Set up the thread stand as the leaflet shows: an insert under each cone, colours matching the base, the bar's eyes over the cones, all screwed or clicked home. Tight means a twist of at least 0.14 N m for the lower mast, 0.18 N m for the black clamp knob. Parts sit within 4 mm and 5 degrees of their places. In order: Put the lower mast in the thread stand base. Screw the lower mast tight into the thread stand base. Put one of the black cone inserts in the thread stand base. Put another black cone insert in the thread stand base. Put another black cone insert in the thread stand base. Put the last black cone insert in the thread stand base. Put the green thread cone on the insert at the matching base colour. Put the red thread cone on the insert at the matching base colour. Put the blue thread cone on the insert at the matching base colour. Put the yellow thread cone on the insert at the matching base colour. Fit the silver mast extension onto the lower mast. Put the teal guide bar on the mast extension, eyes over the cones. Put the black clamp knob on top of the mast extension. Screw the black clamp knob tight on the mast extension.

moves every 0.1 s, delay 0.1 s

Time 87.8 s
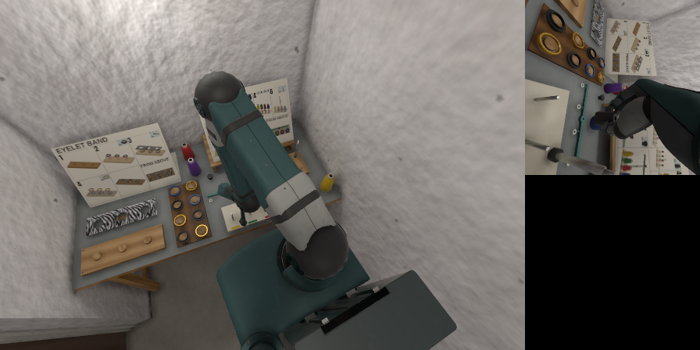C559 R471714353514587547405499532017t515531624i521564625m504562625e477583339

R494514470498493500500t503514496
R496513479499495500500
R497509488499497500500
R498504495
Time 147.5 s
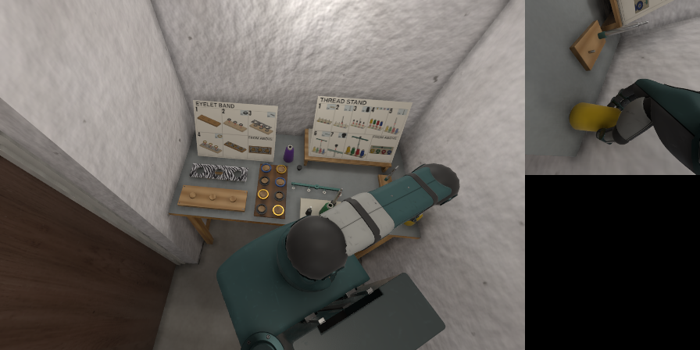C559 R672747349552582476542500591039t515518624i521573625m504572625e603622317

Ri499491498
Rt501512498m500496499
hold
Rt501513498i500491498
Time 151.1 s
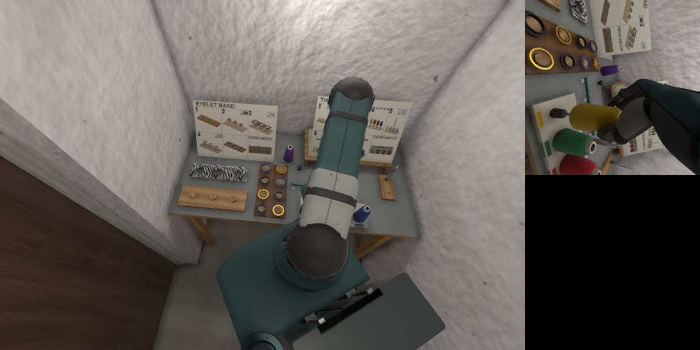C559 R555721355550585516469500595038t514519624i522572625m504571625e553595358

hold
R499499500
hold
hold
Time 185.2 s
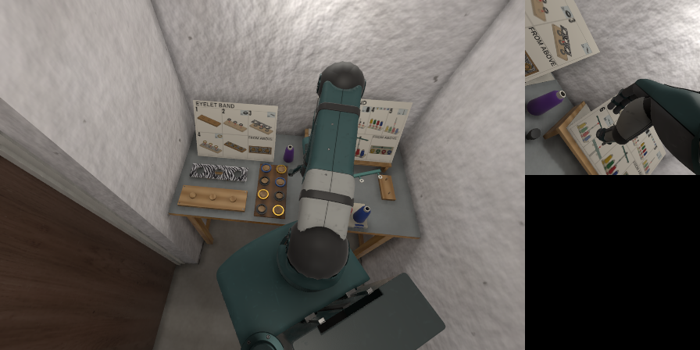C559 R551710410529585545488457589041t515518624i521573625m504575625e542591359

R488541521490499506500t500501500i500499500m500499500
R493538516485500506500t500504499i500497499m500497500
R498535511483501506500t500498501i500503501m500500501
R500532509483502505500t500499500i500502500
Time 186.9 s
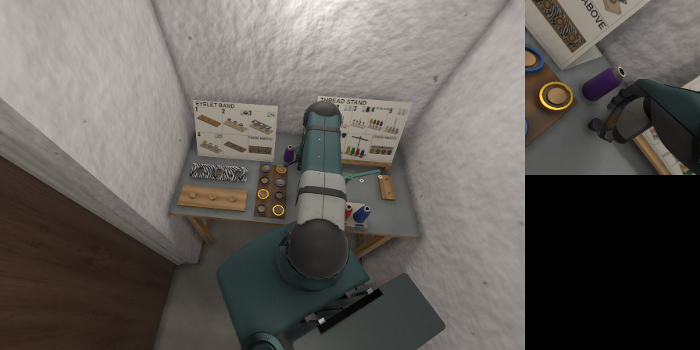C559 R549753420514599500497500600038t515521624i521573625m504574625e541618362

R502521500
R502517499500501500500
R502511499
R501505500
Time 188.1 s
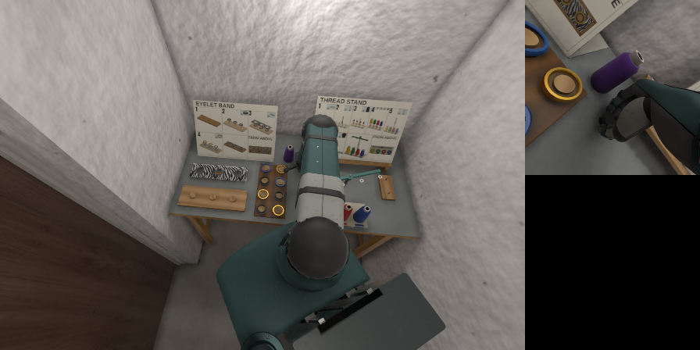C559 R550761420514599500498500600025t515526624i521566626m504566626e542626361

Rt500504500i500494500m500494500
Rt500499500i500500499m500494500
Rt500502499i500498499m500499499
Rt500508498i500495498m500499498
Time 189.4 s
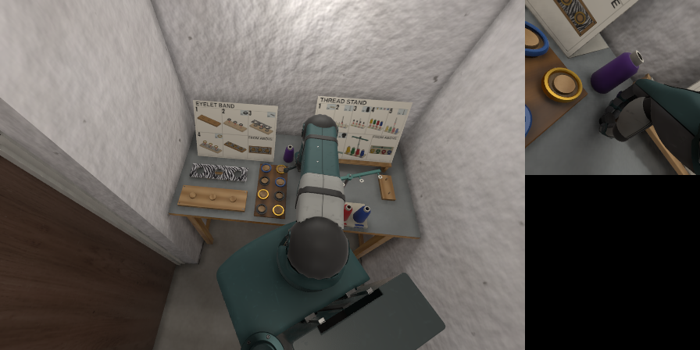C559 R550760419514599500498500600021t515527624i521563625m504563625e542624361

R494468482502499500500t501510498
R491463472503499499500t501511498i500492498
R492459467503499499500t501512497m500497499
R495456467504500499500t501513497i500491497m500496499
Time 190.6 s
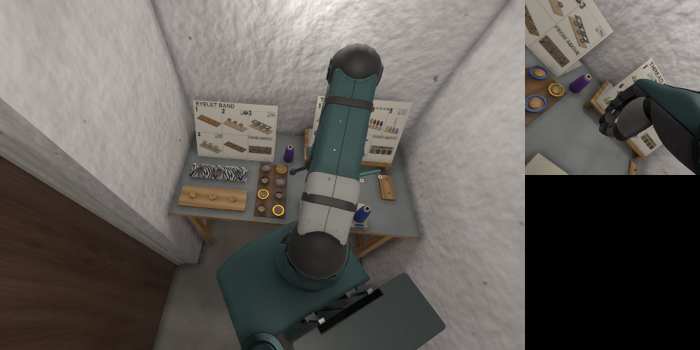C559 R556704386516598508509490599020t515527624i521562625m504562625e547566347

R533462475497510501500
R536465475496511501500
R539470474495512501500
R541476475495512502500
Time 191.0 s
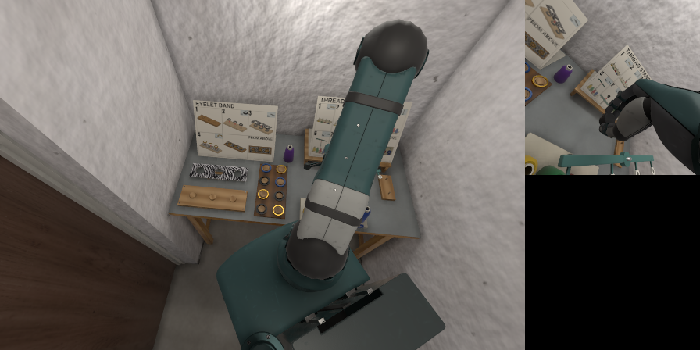C559 R570689375515599501524496597020t515527624i521562625m504562625e552551332

R539483478496511501500
R535490482498510501500
R528498489498508500500
R520504495499505500500
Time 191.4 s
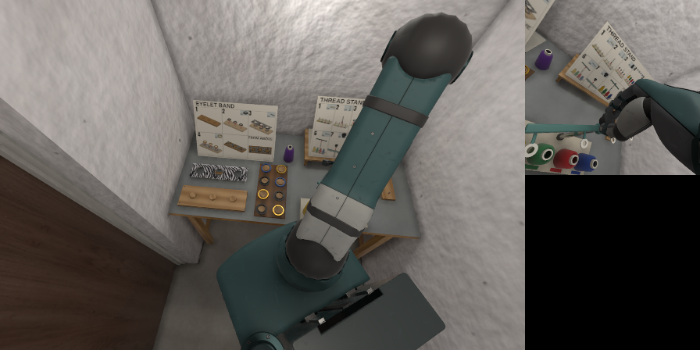C559 R583684368513599495538500592020t515527624i521562625m504562625e557546324

R511504498
hold
hold
R501500499
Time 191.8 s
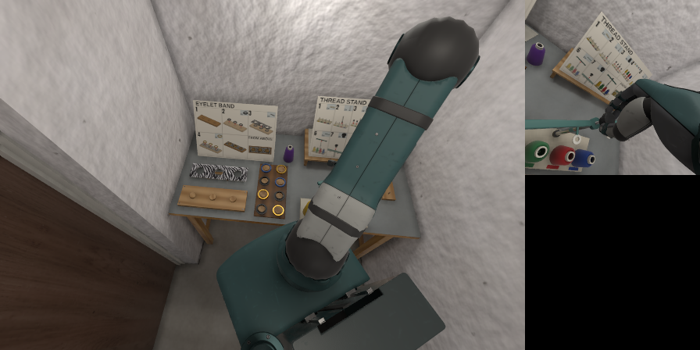C559 R586685368513599495540500592020t515527624i521562625m504562625e559547324

hold
hold
R500504501
R500508501
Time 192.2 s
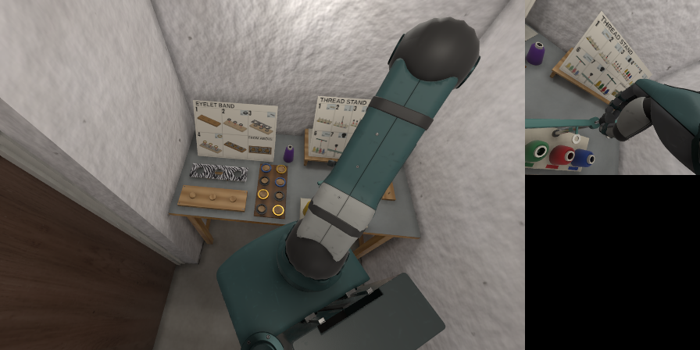C559 R586686368513599495540500592020t515527624i521562625m504562625e559548324

R500510500
R501508500
R500504500
R500501500
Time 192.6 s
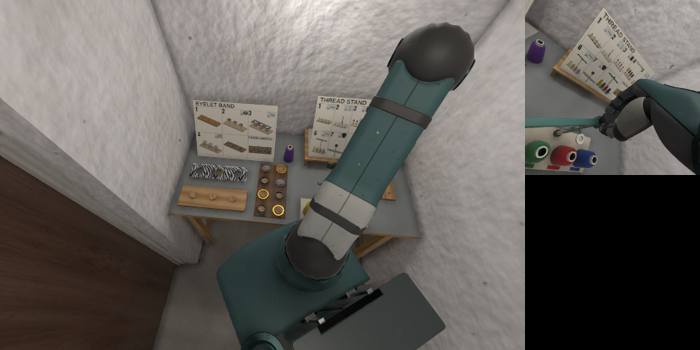C559 R586689368513599495540500592020t515527624i521562625m504562625e561551327

hold
hold
R500502500
R500504500
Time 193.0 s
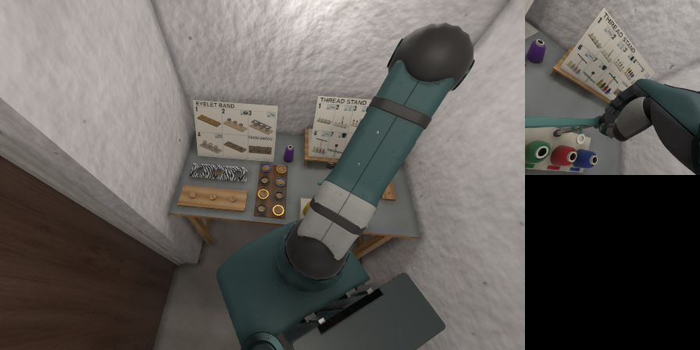C559 R586690368513599494540500592020t515527624i521562625m504562625e561551327

hold
hold
R500500500
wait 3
R500500500
hold
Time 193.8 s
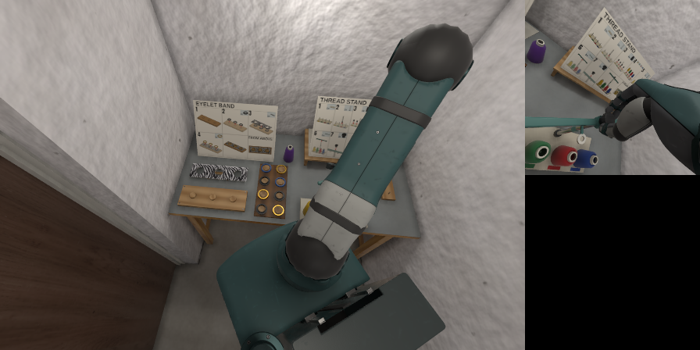C559 R586690368513599495540500592020t515527624i521562625m504562625e561551327

hold
Rt502513497m501498499
Rt502512497
Rt501506499i500496499m500499500
Rt499500500i500501500m499500500
Rt500498500i500502500m499502500
Rt500496500i500504500m500504500
Rt500494500i500508500m500509500
hold
Rt500499500m500505500
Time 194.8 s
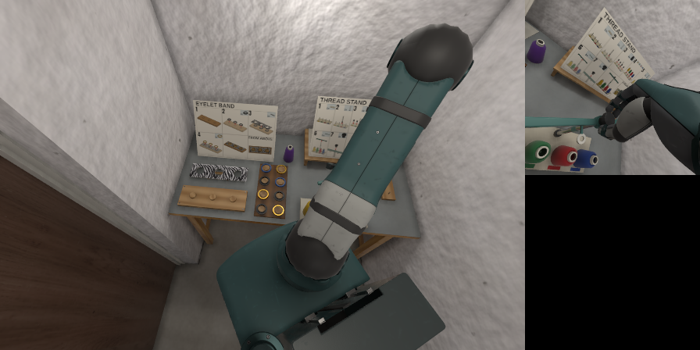C559 R586690368513599495540500592032t515522624i521569625m503569625e561551327

Ri500501500
Rm501500500
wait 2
R498501501490483493500
R497502502480466487500
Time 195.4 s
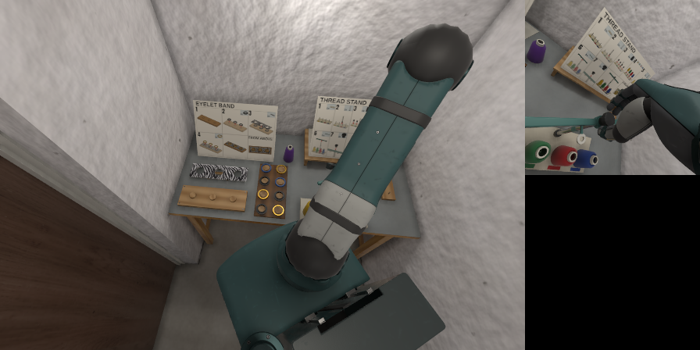C559 R586690368513599495540500592034t515522624i521571625m504572626e561551327

R495501503476457485500
R494499502477454485500
R494498500478452486500
R494499498478451487500
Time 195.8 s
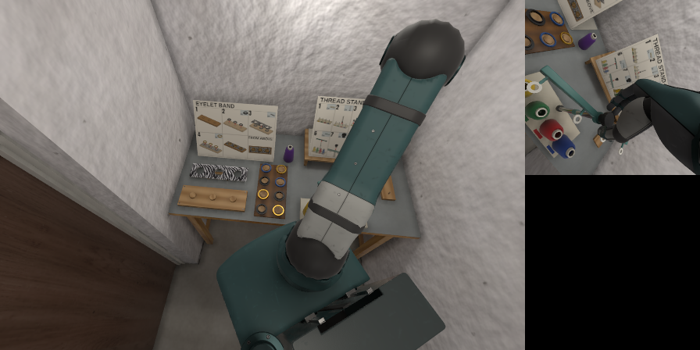C559 R586690368542589480485528595034t515522624i521571625m504572626e557550328

R495499498479450489500
R496499496480450491500
R498499495481449492500
R500500494482448494500t500501500i500499500m500499500
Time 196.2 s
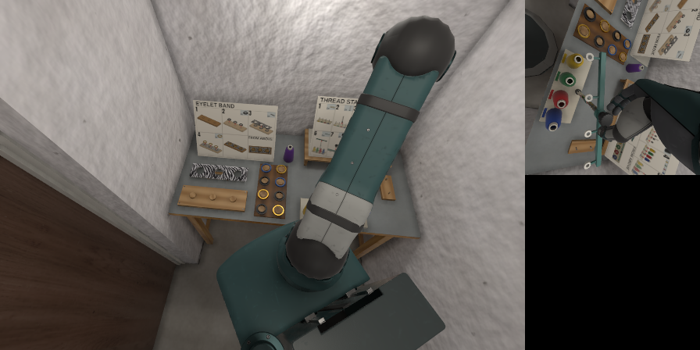C559 R584689367567574501432561541034t515522624i521571625m504572626e554549329

R502500494483449497500t500505499i500497499m500498499
R504500494485450499500t500504500i500497500m500496500
R505500494486452501500t500505499m500498499
R505501495489457503500t500501500m500498500
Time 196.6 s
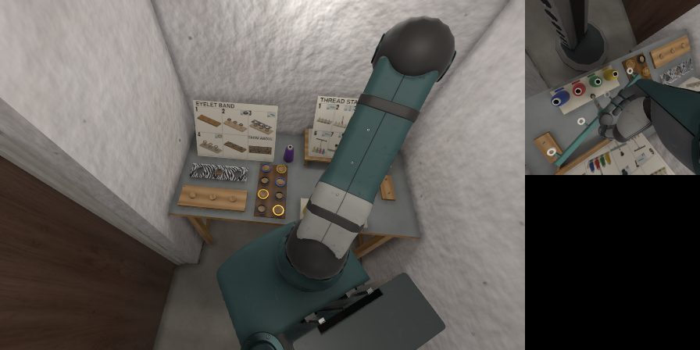C559 R585689366557575533431566469028t515525624i521569625m504569625e556550329

R504501498493474503500t500504500i500498500
R501501500498491501500t500498501i499500500m500501501
R500500500500499500500t500503500i500497500m500499500
Rt500498500i500501500
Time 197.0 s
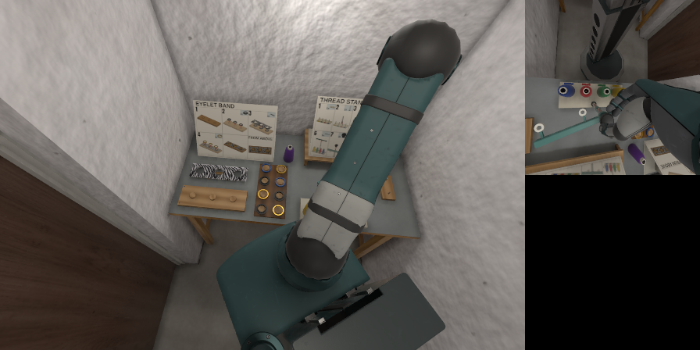C559 R585689365543580543444560444026t515527624i521567625m504569625e557550329

Rt500505500i500495500m500495500
Ri500495500
Rm500495500
Rt500504500i500495500m500495500
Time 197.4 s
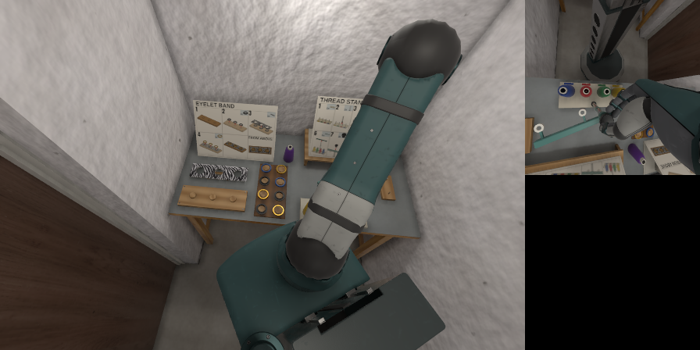C559 R585689365543580542443560444018t515531624i521563625m504564625e557550329

Rt500499500i500499500m500495500
Rt500501500i500499500m499500500
R500500501t500506498i500496498m500499499
Rt501513496i500492497m500498498
R500500501500504500500m500496498
R498500503500525500500t501506499i500494499m500497499
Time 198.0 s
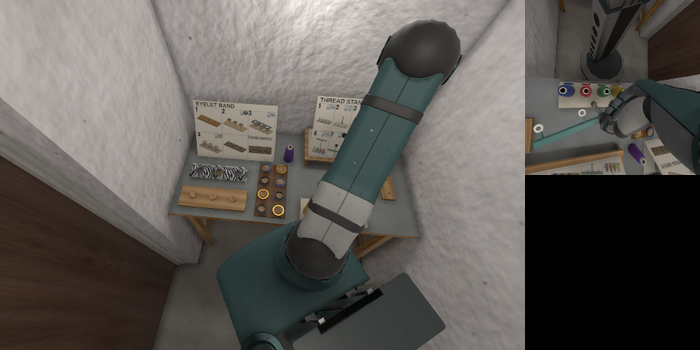C559 R585689365543580542443560444012t515534624i521561625m504562625e557550329

R496500507500547500500t501502499i499495499m500498499
R496501510500557500500i499496499
R499501511500559500500i499497499
R502501510500559500500
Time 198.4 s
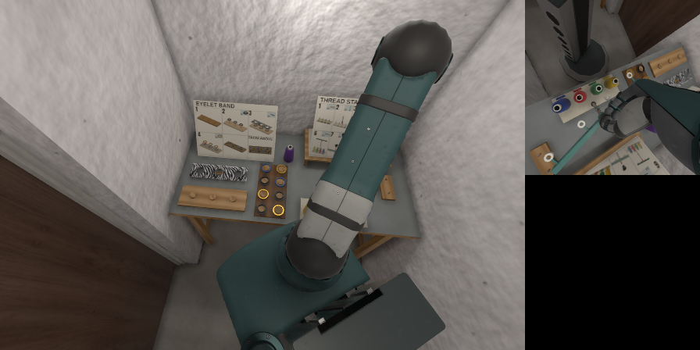C559 R584689366560580505420560493010t515535623i521560625m504561625e556553332

R504500510500560500500t501503500
R506500509500560500500
R508501508501560500500t501502500
R509501506501560500500
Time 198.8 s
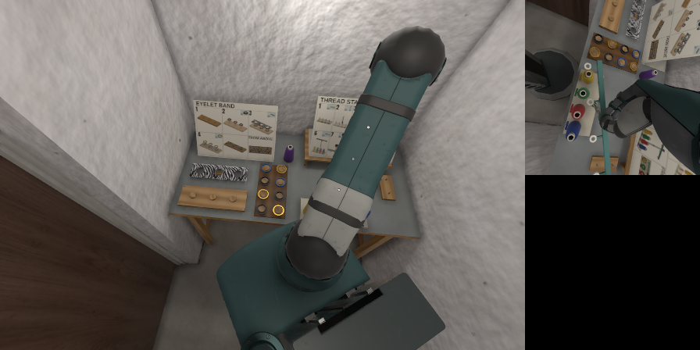C559 R585689368542580456444560557010t515535623i521560625m504561625e559556334

R510501503500560500500
R511501501500560500500
R511501499500560500500i500496499
R510501496500560500500
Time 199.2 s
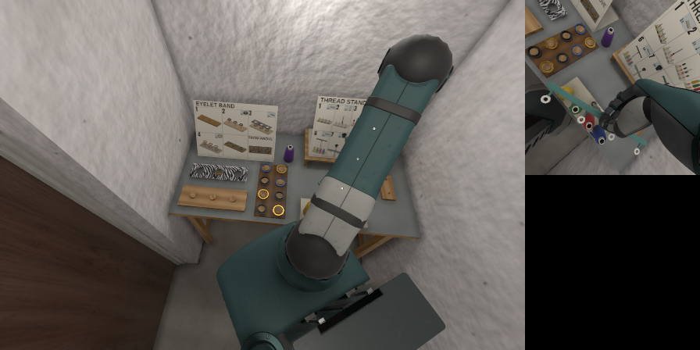C559 R587689369492580440510561579010t515535623i521560625m504561624e564559333

R509501494501560500500
R508500492501560499500
R505501490500560500500
R503501490500560500500
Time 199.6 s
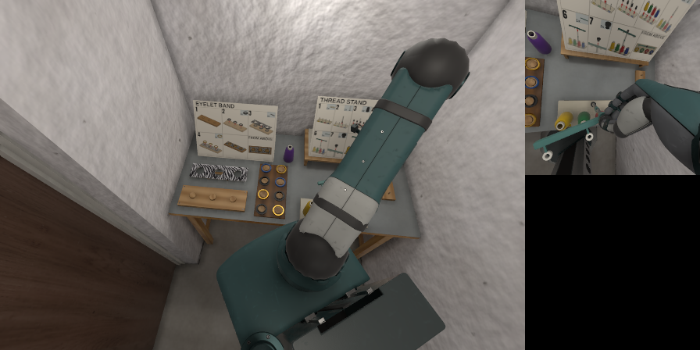C559 R588689369449580469568560542010t516535624i522560625m504561624e567557329

R501501489500560500500
R499501489500559500500
R497501489500560500500
R494501490500560500500
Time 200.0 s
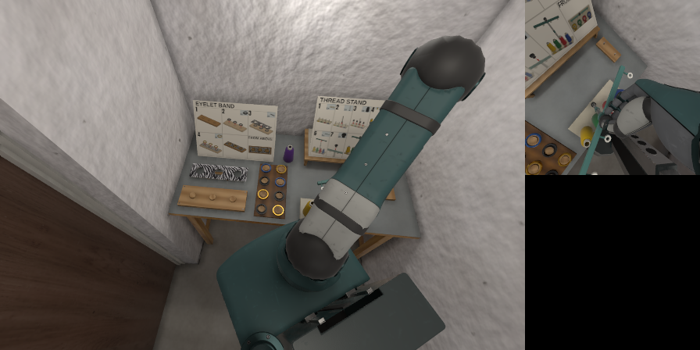C559 R589689367443580520576560474010t515535624i522559625m504560624e567553325

R492501492499560501500
R491501494499560501500
R490501496500559500500t501503499
R490501498500559500500
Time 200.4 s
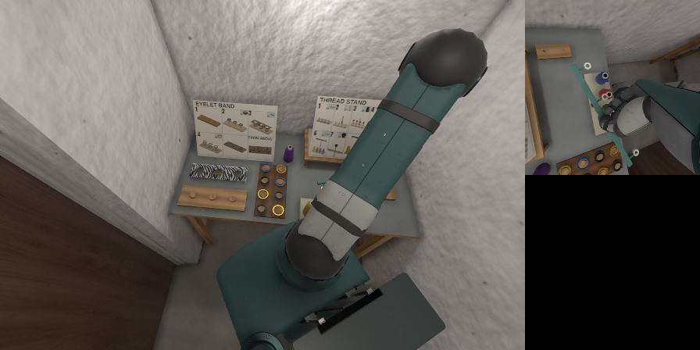C559 R588689365474580554534560428010t515535624i522559625m504560624e564551325

R490500500500556500500m500499500
R493499502500535500500t500501500i500499500
R497498502499513500500t500498500i500501500m500501500
Rt500496501i500503500m500503500
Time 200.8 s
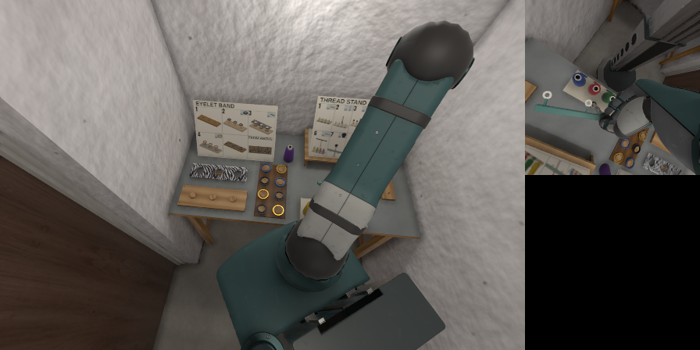C559 R586689365518580558476560424010t515535623i522560625m504561625e559550326

R501499501500496500500t500494501i500505500m500506500
R504500500500475500500t500493500i500507499m500507500
R507500500500452500500t500494500i499507499
R509500501500443500500i499505500m500502501
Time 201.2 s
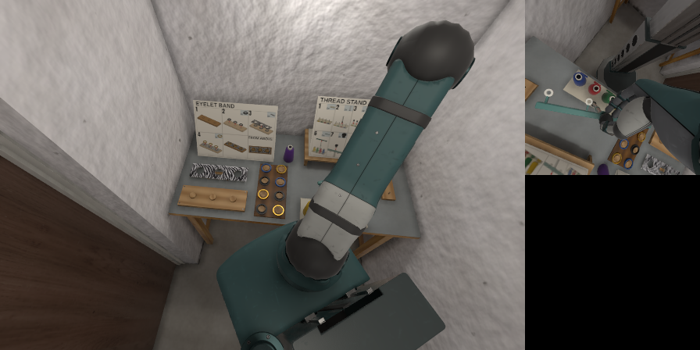C559 R587689365503580560496560420022t515529624i522566625m504567624e562550325

R509500503500441500500i499501501
R507500505500441500500i500499501
R506500507500440500500i500498500
R504500508500440500500
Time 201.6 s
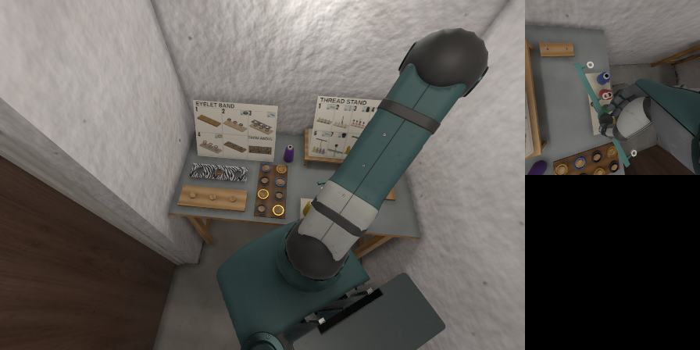C559 R588689366455580540559560446027t515526624i521569626m504568625e566552325

R503500508500441500500
R501500509501441500500
R498500509501441500500
R496500508500441500500
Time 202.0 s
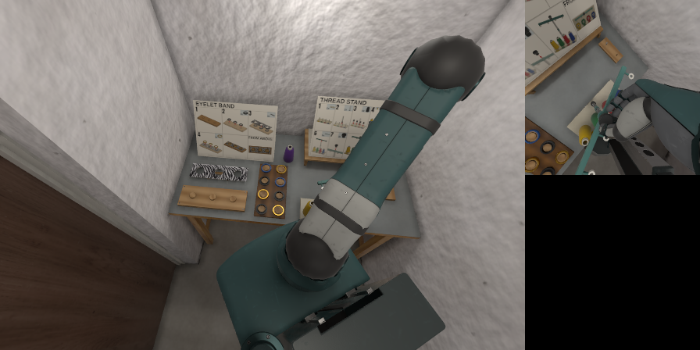C559 R589689368440580490579560512026t515526624i521568625m504568625e567556328

R495500508500441500500
R494500506500440500500
R492500504500441500500
R491500502500441500500
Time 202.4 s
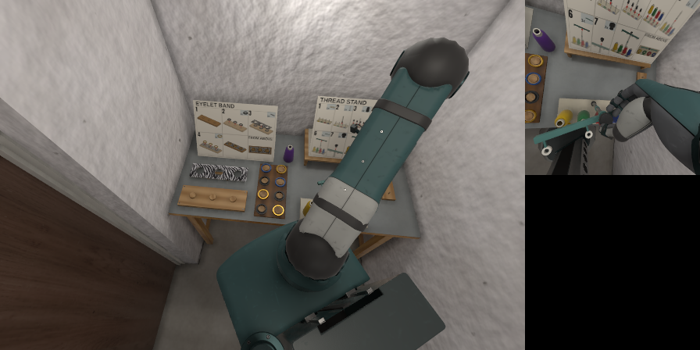C559 R587689369470580448540560569026t515526624i521568625m504568625e565558332

R491500501500441500500
R491500499500441500500
R491500496500441500500
R492499495500441500500
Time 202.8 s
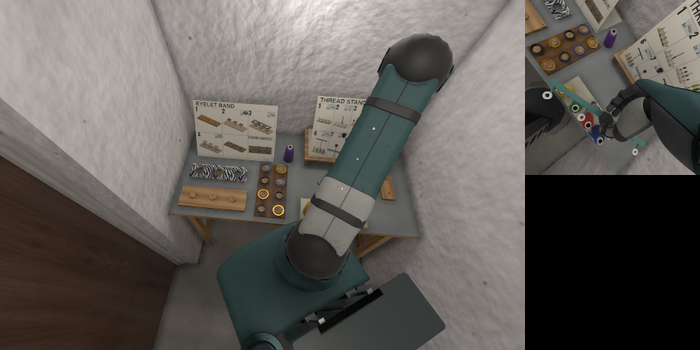C559 R585689369522580444471560574026t515526624i521568625m504568625e560557334

R494499493500441500500
R496500492500440500500
R498500491500440500500
R499500491500441500500
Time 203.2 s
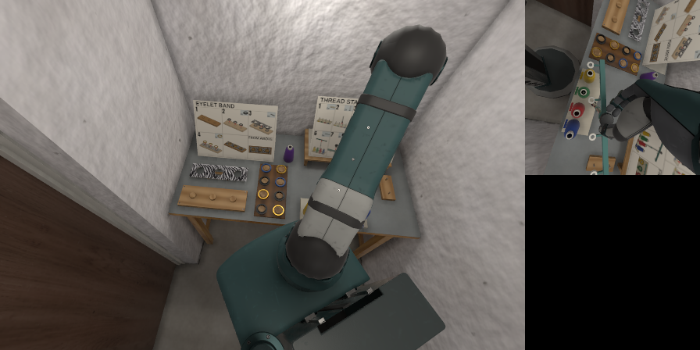C559 R585689367558580482424560524026t515526624i521568625m504568625e556553332

R501500491500441500500
R503501492499441500500
R504503493499445500500
R503502496500466500500
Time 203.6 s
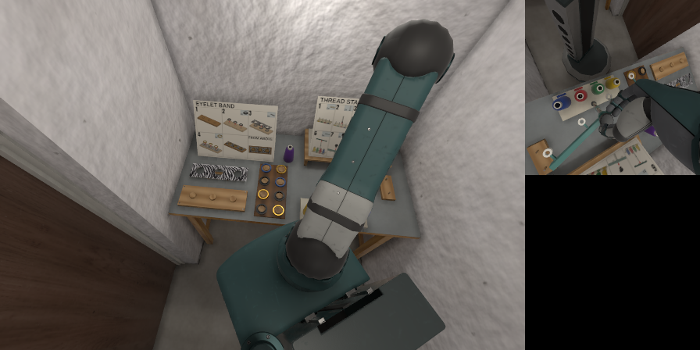C559 R585689366551580533433560457026t515526624i521568625m504568625e557551329

R501500499500487500500
R500500500
hold
Rt500503501i500495500m500495500
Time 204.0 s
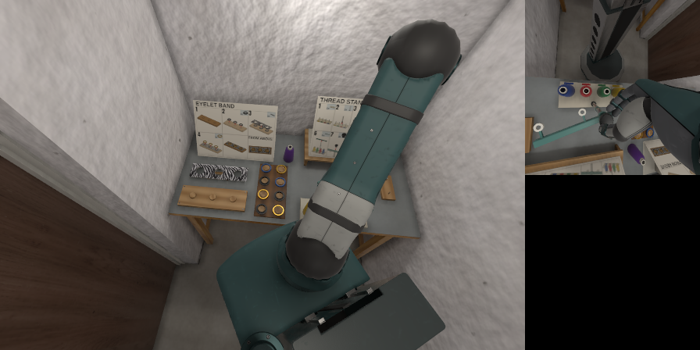C559 R585689365543580543444560443026t515526624i521568625m504568625e557551329

hold
Rt500504500m500495500
Rt500505500i500495500m500494500
Rt500505500i500495500m500495500
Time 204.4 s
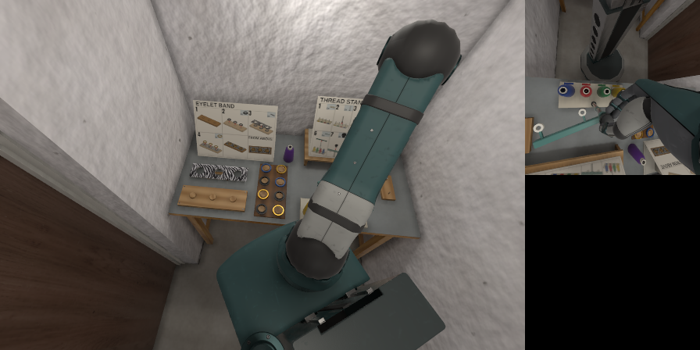C559 R585689365543580542443560444019t515529625i521563625m504563626e557551329

Rt500505500i501500500m500497500
Rt500504499i500497499m500498499
Rt501509497i500494498m500497498
Rt501514495i499489497m501494497
Rt501514495i499490496
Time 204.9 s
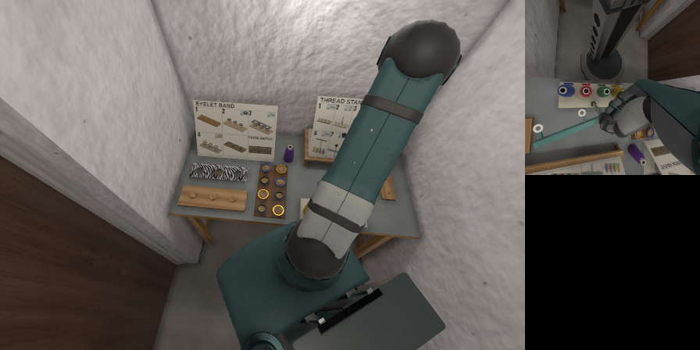C559 R585689365543580542443560444012t515534624i521561625m504561626e557551329

R500500501500504500500t501509497i499491497
R498500504500525500500t500503499i499495498m500496498
R497501508500547500500m500496499
R497501510500557500500t501501500i500498500
